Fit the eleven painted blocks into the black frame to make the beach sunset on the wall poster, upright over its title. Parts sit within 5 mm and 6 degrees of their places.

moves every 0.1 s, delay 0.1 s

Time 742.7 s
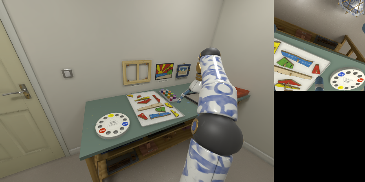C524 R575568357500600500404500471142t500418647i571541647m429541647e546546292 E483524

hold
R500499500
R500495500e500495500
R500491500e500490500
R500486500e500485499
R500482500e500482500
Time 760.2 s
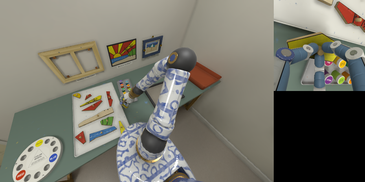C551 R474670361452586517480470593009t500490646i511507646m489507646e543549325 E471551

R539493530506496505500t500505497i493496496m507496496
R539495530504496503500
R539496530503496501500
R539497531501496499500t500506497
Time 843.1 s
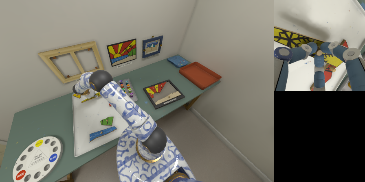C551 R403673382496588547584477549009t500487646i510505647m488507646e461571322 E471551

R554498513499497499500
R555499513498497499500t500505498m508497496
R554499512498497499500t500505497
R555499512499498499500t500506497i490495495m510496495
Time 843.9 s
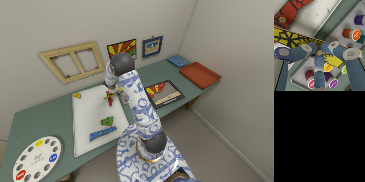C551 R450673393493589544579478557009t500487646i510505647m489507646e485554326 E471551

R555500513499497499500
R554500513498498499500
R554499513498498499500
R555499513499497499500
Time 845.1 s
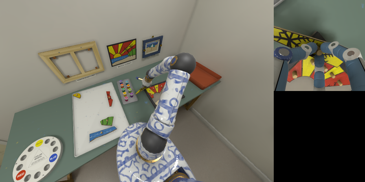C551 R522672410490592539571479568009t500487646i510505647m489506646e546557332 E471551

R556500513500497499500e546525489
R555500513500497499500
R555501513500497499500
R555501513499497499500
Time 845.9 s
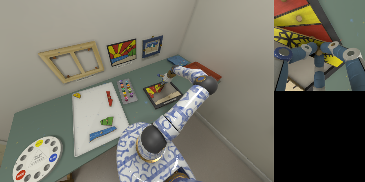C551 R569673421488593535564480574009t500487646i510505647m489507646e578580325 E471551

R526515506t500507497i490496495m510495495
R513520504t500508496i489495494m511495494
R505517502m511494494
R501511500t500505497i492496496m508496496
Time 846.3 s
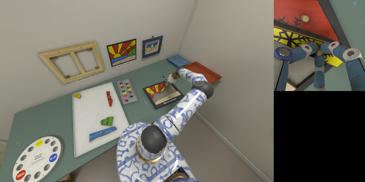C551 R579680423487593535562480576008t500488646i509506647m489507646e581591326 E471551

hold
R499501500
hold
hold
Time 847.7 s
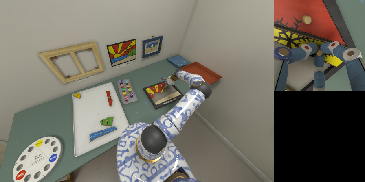C551 R578685423489593535563479574009t500487646i510505647m489507646e581593327 E471551

R500505503
R500504504500501500500
R499502504
R499501502
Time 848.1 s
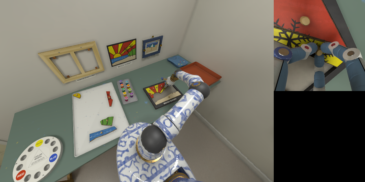C551 R579687425490593535564479574009t500487646i509505647m489507646e580594329 E471551

R500501501
R500501501
hold
Rt500506497i491496495m510495494
Rt500507497i490495495m511495494
Rt500506497i492496496m509496495
Rt500502499i497499499m503499499
R500500501t500499500i501500500m499500500
Rt500498500i501501500m499501500
R500499501t500498500i502501500m498501500
R499498500t500497500i502502500m498502500
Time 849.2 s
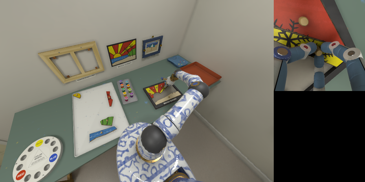C551 R578687425490593535564479574011t500486646i510506647m487507646e580595329 E471551

R500495500t500494500i506504500m495503500
R500485500t500488501i512507500m491506500
R499474500t500489501i512507500m491505500e501488494
R496472498500501501500
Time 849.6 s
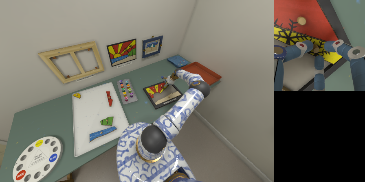C551 R578683425490593535564479574027t500477646i517510647m481511646e579593329 E471551

R491477497501501501500m496502500
R478487495503502501500
R465496491505503503500
R455500487506503504500
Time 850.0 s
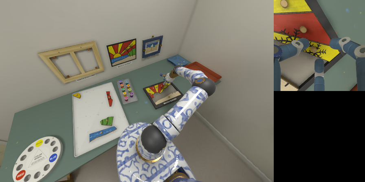C551 R571674424489592539566477571040t500472647i524514647m476514646e579585326 E471551

R450500485507504504500
R447500485506504505500e478469502
R446501485505503505500e470470507
R446501486504503505500
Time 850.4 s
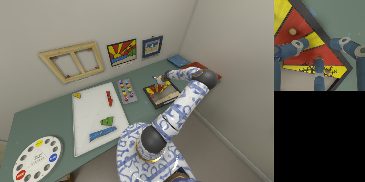C551 R550675418486587548572475565040t500472647i524514647m476514646e572571325 E471551

R446501486503503505500
R446501485501504504500
R447500485500504504500
R448499487499503504500
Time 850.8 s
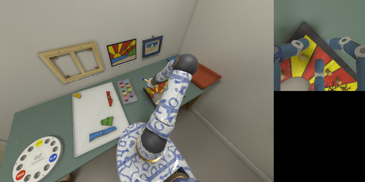C551 R526675411483583553577477560040t500472647i524514647m476514646e548557331 E471551

R448499487498503503500
R448500487496503503500
R447500486494503503500
R448500486493503502500
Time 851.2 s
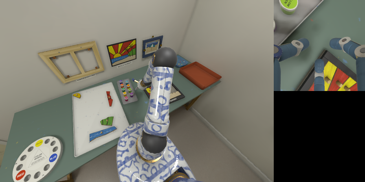C551 R503674406481584550581484557040t500472647i524514647m476514646e526552333 E471551

R446499487492503502500
R446499487490503502500
R448500487488502502500
R448500487487503501500e484506505
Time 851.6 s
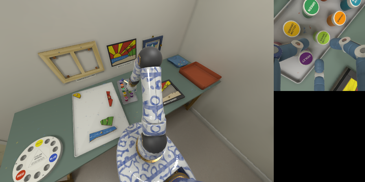C551 R480674399481590540584494554040t500472647i524514647m476514646e511551332 E471551

R447499488486503501500e484509507
R447499488485503500500e483513509
R447500488484503500500
R447500488484504500500
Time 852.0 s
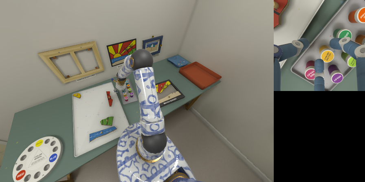C551 R457674393482596520586505550040t500472647i524514647m476514646e503555335 E471551

R448500488484504500500
R454503489485503500500
R462507491487503500500
R476514495491502500500
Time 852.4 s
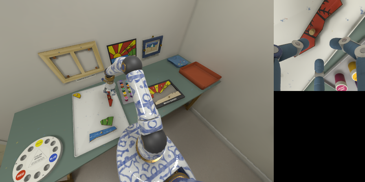C551 R435675388484599498589516543040t500472647i524514647m476514646e493565340 E471551

R488518497496501501500
R495516499
R499510500
R500504501500500500500
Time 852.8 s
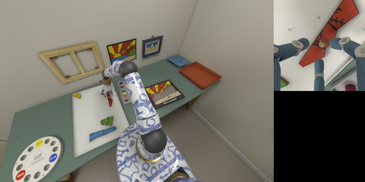C551 R430682386483598493590518540040t500472647i524514647m476514646e488574344 E471551

hold
R501500500
hold
Rt500503500i497498500m502499500
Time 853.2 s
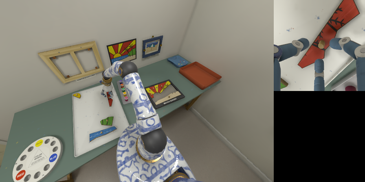C551 R430683386483598492590518540040t500472647i524514647m476514646e488574344 E471551

R500502500t500505500i495497500m504498500
R500506500t500505500e502505504
R500511500t500505500i495497500m504498500
R499513500t500505500i495497500m504498500
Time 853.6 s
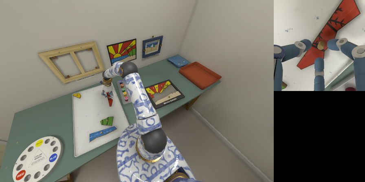C551 R430685387483598493590518540031t500477647i520512647m479512646e488576345 E471551

R499512499t500505500i495497500m504498500
R500508499t500505500i495497499m504498500
R500505500t500505500i495497499m504498500
Rt500505500i495497500m504498500
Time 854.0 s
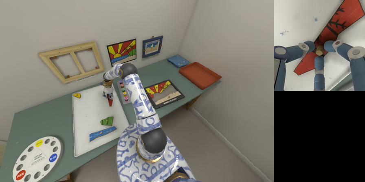C551 R430689386483598492590518540020t500483647i515509647m483510646e488579346 E471551

R500500500t500505500m504498500
Rt500505500i496498500m504498500
Rt500505500i495497500m504498500
Rt500500499m502499500
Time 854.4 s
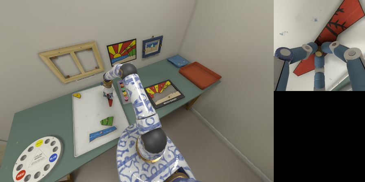C551 R430690386483598493590518540011t500488647i510506647m487508647e487579346 E471551

Rt500503498i496497497m504498498
Rt500507496i492495494m508495495
Rt500509496i491495494m510494494
Rt500507497i493497496m507496496
R500498500
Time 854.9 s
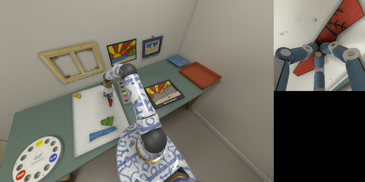C551 R430690386483598493590518540008t500489646i509505646m488507646e487579346 E471551

R500495500i493496496m507495496
R500489500m508495496
R500484500
R500481500i492496496m509494495
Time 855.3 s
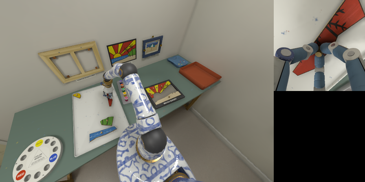C551 R430687386483598493590518540008t500489646i509505646m487507646e488577346 E471551

R500479500t500507497
R500483499i492495495
R500489500t500508496i491495494m510493494
R500495500i490494494m511493494
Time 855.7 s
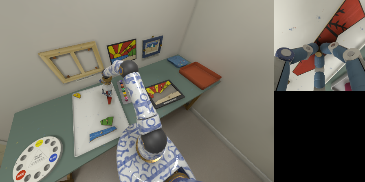C551 R430679386483598493590518540008t500489646i509505646m488507646e489573344 E471551

hold
hold
R504498501500501501500
R509494502502502501500
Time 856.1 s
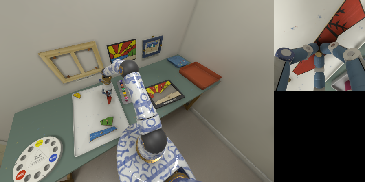C551 R430678386483598493590518540007t500489646i509505646m488507646e489572343 E471551

R522488503505504503500
R535485505507507505500
R547484506508510506500
R552487508508511507500
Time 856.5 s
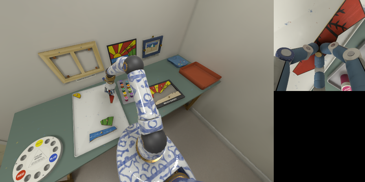C551 R439674388478598500591520535007t500489646i509505646m488507646e497564341 E471551

R554490508508511507500e545478488
R555492508508511507500
R555493509507511507500
R554494509505511507500
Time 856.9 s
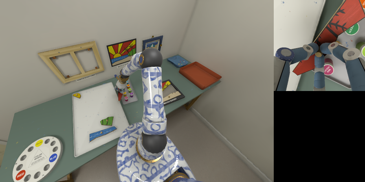C551 R462669392469594517594527522007t500489646i509505646m488507646e515553335 E471551

R554496509504511507500
R555497509503511507500
R554497509502511506500
R553497509500511505500
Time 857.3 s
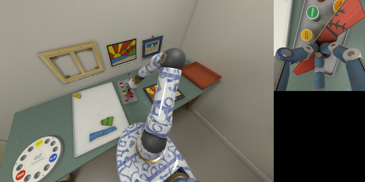C551 R486667396463588529593536509007t500489646i509505646m488507646e536552331 E471551

R553499509498511504500
R554500509497510504500e538510488
R554501510496510503500
R555502510495511502500
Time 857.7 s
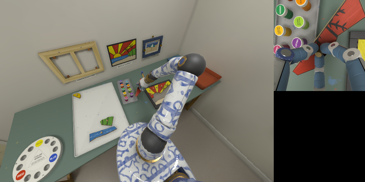C551 R509666400462586533591542493007t500489646i509505646m488507646e553555325 E471551

R553503510494511501500i491495495m511492493
R553504509493511500500
R554504510491511498500
R552505510490511497500
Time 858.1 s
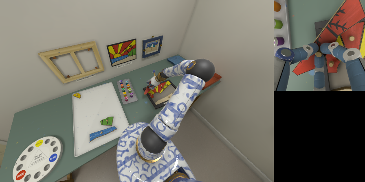C551 R533668405466589532587542475007t500489646i509505646m488507646e561559324 E471551

R552506510489511497500e502514512
R553506510489511496500e502518515
R554507510489512494500e500521518
R551508511489511494500e498525521
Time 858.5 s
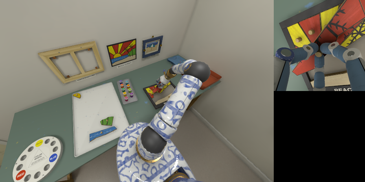C551 R556670409474594522582533454007t500489646i509505646m488507646e562565329 E471551

R546510510489510494500e498529522
R539513508491509494500
R525518505494506495500
R512521503497503497500
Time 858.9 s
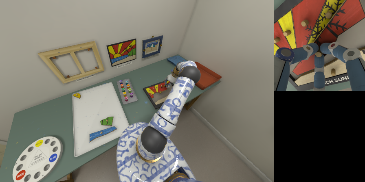C551 R577675412484598510576518438007t500489646i509505646m488507646e562577338 E471551

R505517502
R501510501
hold
R499501500
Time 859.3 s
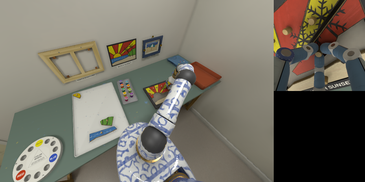C551 R580682413487599507575515435007t500489646i509505646m488507646e562584341 E471551

hold
hold
hold
R500501500
R499502500499500499500
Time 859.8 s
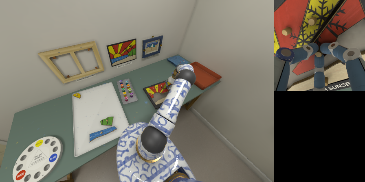C551 R580682413487599507575515436007t500489646i509505646m488507646e562584341 E471551

R499503500
R499503500
R500503500
R500504500
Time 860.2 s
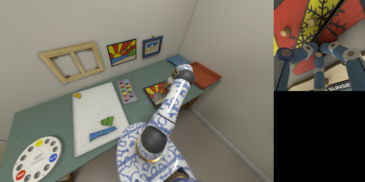C551 R580683413488599506575514435007t500489646i509505646m488507646e561585342 E471551

R500505500
R500505500
R500505501
R500505502
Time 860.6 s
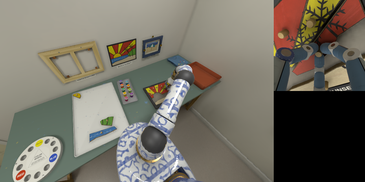C551 R580685413488599506575514435007t500489646i509505646m488507646e561586342 E471551

R500504503
R501502503
R500502502
R500502502t499508496i492496496
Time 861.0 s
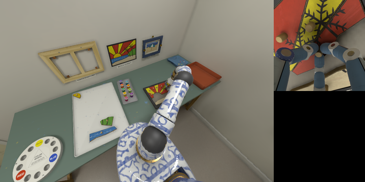C551 R580687414488599506575514435007t500489646i509505646m488507646e561588343 E471551

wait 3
Rt499504498i496498498m506496497
R500501500t500501500i499500500m501500500
Rt500499500i501500500m499500500
R500500500t500498500i502501500m499501500
R500499500t500498500i502501500m498501500
R500496501t500497500i503502500m498501500
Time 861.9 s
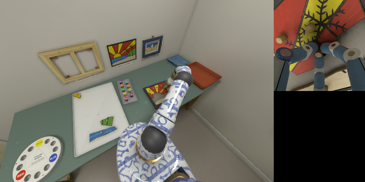C551 R580687415488599506575514435010t500488647i509506646m486508646e561589343 E471551

R500484501t500491500i509505500m492504500
R499473500t500486500i513507500m488507500
R497471497500499500500m491506500
R494477495500497500500m495503500
